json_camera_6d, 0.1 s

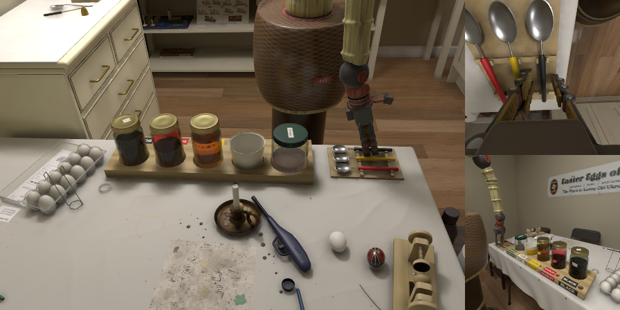R 448 -29 1268, 36 74 56, 11 -63 77, 35. Camera 837, -6 -78 -63
{"arm": {"position": [0.448, -0.029, 1.268], "rotation": [-0.927, 0.210, 0.310, 0.113, -0.633, 0.766], "gripper": 0.035}}

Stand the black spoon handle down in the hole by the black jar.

{"arm": {"position": [0.448, -0.029, 1.268], "rotation": [-0.927, 0.210, 0.310, 0.113, -0.632, 0.766], "gripper": 0.000}}
